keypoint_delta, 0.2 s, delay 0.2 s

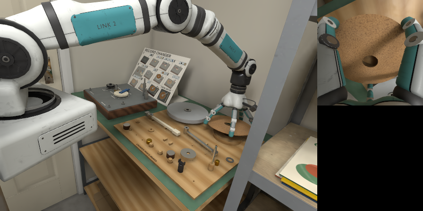R 338 382 699, -2 100 -6, -83 2 55, 158, tips 0 -104 138, 99 -32 138, 61 83 139, -60 83 138, -98 -32 138. Base. Camera 436, 3 41 91, 100 -8 0

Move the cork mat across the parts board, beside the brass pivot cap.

R507515523497498491497502492t500504503i496502502m497497502r504494503l505502503 B500500500
